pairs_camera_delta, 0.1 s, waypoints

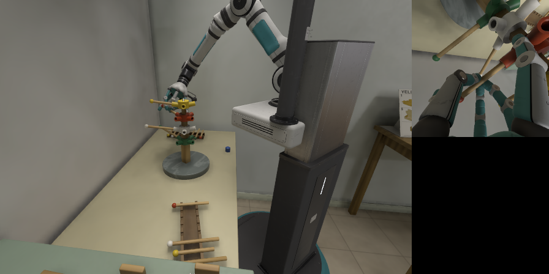R -185 -143 1008, -39 89 -23, -35 -37 -86, 6, tips 0 -11 145, 90 -29 145, 6 9 146, -7 9 146, -89 -29 145. Base. Camera 576, 0 -91 -41

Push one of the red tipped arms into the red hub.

position x=+2 y=+3 z=-2 rotation rx=-0.3 ry=-0.1 rz=-0.4 grip=+13 thumb thumb_x=+0 thumb_y=+29 thumb_z=-23 index index_x=+0 index_y=+0 index_z=+0 middle middle_x=-12 middle_y=-27 middle_z=-22 ring ring_x=+14 ring_y=-26 ring_z=-21 little little_x=+0 little_y=+0 little_z=+0 | base forward=+0 left=+0 turn_left=+0.0
